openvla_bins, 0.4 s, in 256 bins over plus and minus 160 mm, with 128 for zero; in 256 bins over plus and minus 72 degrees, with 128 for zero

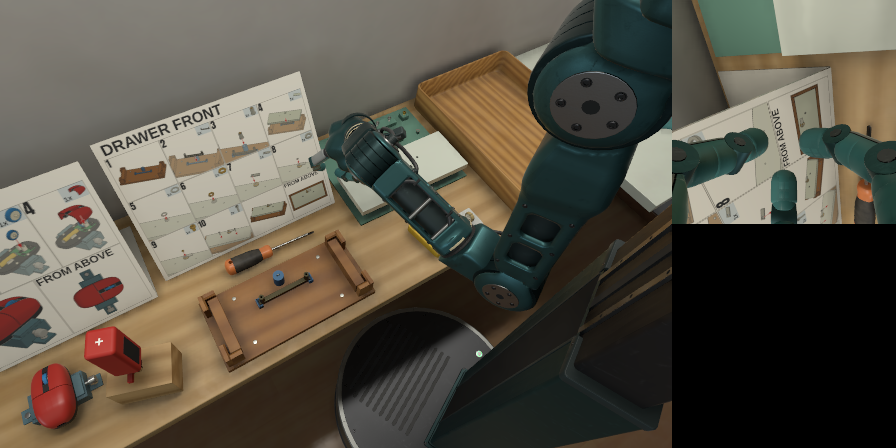R -7 -120 867, -33 18 93, -21 95 -25, 26, tips 0 -21 152, 18 11 152, -18 11 152. Base. Camera 831, 3 -53 -85

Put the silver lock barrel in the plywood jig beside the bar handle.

149 64 183 127 139 148 45 128 128 128 128 128 128 128 128 128 128 128 128
